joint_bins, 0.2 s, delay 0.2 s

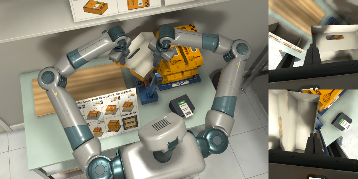R joints 106 38 -87 109 -78 92 126, 573 -157 380, 8 7 -99, -80 -59 -11, 1. L joints 101 20 -77 96 97 -97 121, 605 19 414, 11 -11 -99, 68 -72 16, 0. Torso joints 846. Base. Camera -165 203 1578, 45 -15 -88, -26 -97 3

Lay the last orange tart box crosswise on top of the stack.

128 128 128 128 128 128 128 0 128 128 128 127 128 127 127 44 128 128 128 128
